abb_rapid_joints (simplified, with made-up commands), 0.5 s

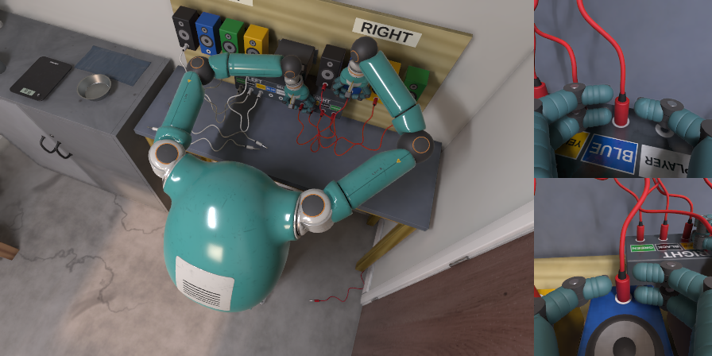R joints 122 71 -63 95 102 -105 -37, 528 -215 1104, 17 0 -98, -1 100 0, 18, tips 0 -18 130, 12 16 130, -12 17 130. L joints 119 38 -73 87 95 -81 -13, 527 -56 967, 12 -20 -97, -1 98 -20, 18, tips 0 18 129, 12 -16 130, -12 -17 130. Torso joints 407. Base. Camera -293 -224 1978, 43 16 -89, 36 -93 1
T_ROB_R: MoveAbsJ [122.2,70.9,-63.5,94.5,101.7,-104.7,-36.6], v10, fine, tool0;
T_ROB_R: g_MoveTo 17.8;
T_ROB_R: Set_thumb [0.0,-18.4,129.6];
T_ROB_R: Set_index [11.5,15.9,130.0];
T_ROB_R: Set_middle [-11.5,17.1,129.9];
T_ROB_L: MoveAbsJ [118.8,37.9,-73.0,87.0,95.1,-80.9,-13.0], v10, fine, tool0;
T_ROB_L: g_MoveTo 18.0;
T_ROB_L: Set_thumb [0.0,18.3,129.3];
T_ROB_L: Set_index [11.5,-16.3,130.3];
T_ROB_L: Set_middle [-11.5,-17.3,130.5];
Set_torso [406.7];
Set_base [0.0,0.0,0.0];

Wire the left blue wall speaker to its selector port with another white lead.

T_ROB_R: MoveAbsJ [125.1,72.7,-63.5,97.6,104.8,-106.2,-33.7], v60, fine, tool0;
T_ROB_R: g_MoveTo 26.6;
T_ROB_R: Set_thumb [0.0,-22.8,129.6];
T_ROB_R: Set_index [11.5,21.3,130.3];
T_ROB_R: Set_middle [-11.5,20.8,130.1];
T_ROB_L: MoveAbsJ [120.9,41.2,-71.5,93.6,97.3,-82.7,-8.8], v80, fine, tool0;
T_ROB_L: g_MoveTo 26.3;
T_ROB_L: Set_thumb [0.0,22.1,129.7];
T_ROB_L: Set_index [11.5,-21.7,130.7];
T_ROB_L: Set_middle [-11.5,-21.7,130.8];
Set_base [-0.1,0.0,0.0];
